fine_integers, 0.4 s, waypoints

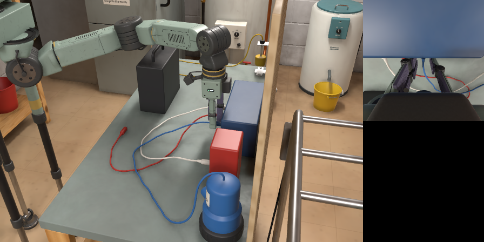R 860 -23 65, 3 0 -100, 0 -100 0, 29. Base. Camera 1033 -943 694, -24 79 -56, 96 27 -2
85958,-2299,6458,-31396,-58,-518,2906,0,0,0

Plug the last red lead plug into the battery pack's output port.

77501,-4531,8379,-30426,-7213,-875,3808,-4,0,0
